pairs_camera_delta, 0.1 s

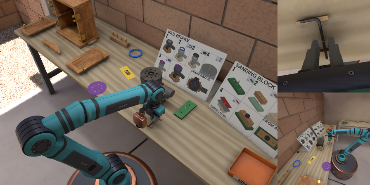R 83 144 1319, 5 69 72, 73 47 -50, 18. Base. Camera 1084, -5 -70 -71

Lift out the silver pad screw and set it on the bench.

position x=-13 y=-42 z=-26 rotation rx=-4.6 ry=-9.2 rz=-12.4 | base forward=+0 left=+0 turn_left=+0.0
